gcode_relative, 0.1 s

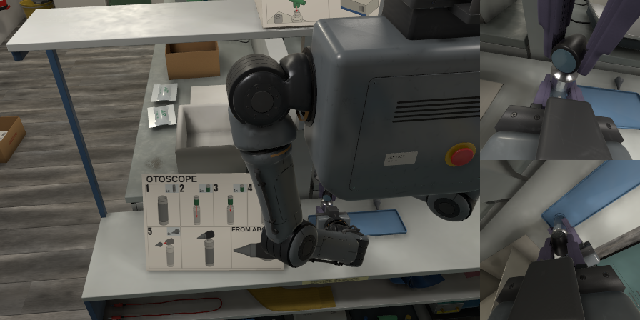R 355 -13 157, 0 0 -100, -44 -90 0, 29. L 358 -13 79, 91 -4 -41, -4 -100 0, 34. Base. Camera -581 321 1077, 78 -5 -63, -8 -100 -2

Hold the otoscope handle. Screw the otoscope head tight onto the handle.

T1 G91 G1 X0.0 Y0.0 Z0.0 A-0.1 B0.1 C-11.6 S0.0
T2 G91 G1 X0.0 Y0.0 Z0.0 A0.0 B0.0 C0.0 S23.6
